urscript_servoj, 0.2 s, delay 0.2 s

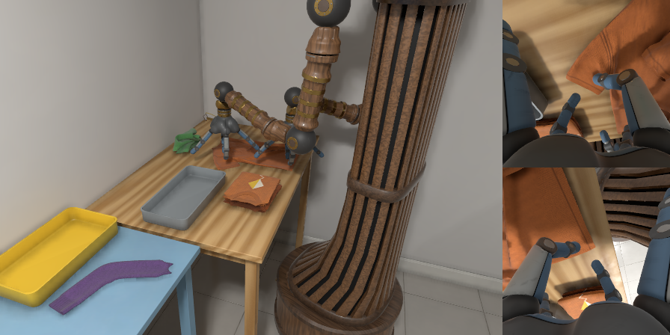R joints -21 -13 -27 118 -6 -106 -88, 298 54 857, 1 0 -100, -69 72 0, 38, tips 0 -29 179, 146 0 158, 0 28 179, -146 0 157. L joints 16 2 -20 107 1 -108 143, 539 211 866, 0 0 -100, 75 -66 0, 42, tips 0 31 179, 144 0 160, 0 -31 179, -146 0 158. Torso joints 529. Base. Camera -483 1291 1580, 55 -69 -47, -77 -63 2
servoj([-0.3725, -0.2207, -0.4767, 2.0589, -0.1098, -1.8502, -1.5296]) # right
rq_move(206) # right
set_thumb([0.000, -0.029, 0.179]) # right
set_index([0.146, 0.000, 0.158]) # right
set_middle([0.000, 0.028, 0.179]) # right
set_ring([-0.146, 0.000, 0.157]) # right
servoj([0.2725, 0.0272, -0.3454, 1.8630, 0.0105, -1.8872, 2.4930]) # left
rq_move(200) # left
set_thumb([0.000, 0.031, 0.179]) # left
set_index([0.144, 0.000, 0.160]) # left
set_middle([0.000, -0.031, 0.179]) # left
set_ring([-0.146, 0.000, 0.158]) # left
set_torso([0.529])
set_base([0.000, 0.000, 0.0000])

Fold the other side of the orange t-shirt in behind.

servoj([-0.3658, -0.2079, -0.4711, 2.0214, -0.1008, -1.8291, -1.5265]) # right
set_middle([0.000, 0.029, 0.179]) # right
servoj([0.2740, 0.0094, -0.3408, 1.8424, 0.0047, -1.8506, 2.5024]) # left
set_index([0.147, 0.000, 0.156]) # left
